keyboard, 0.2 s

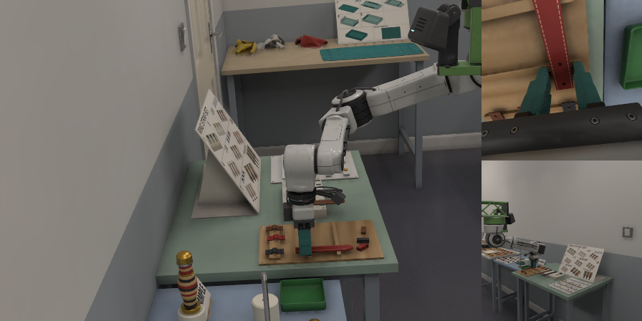R 89 784 1419, 0 100 0, -4 0 -100, 33. Base. Camera 805, -3 36 93, 100 9 0

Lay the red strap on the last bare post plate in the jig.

> x10
